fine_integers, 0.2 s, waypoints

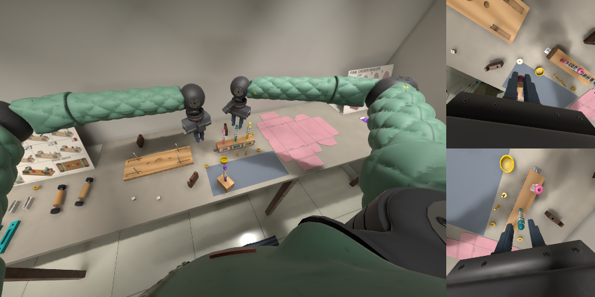R 702 -281 173, 0 0 -100, 79 61 0, 31. L 627 -68 207, 0 0 -100, 32 -95 0, 13. Base. Head -17 49. Camera 139 -26 695, 62 -20 -76, -30 -95 0
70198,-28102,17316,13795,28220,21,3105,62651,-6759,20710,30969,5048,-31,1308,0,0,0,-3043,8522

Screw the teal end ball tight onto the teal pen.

70235,-28785,19741,14898,27668,23,3105,64280,-9716,20658,30982,5048,-21,830,0,1,-1,-3031,8520
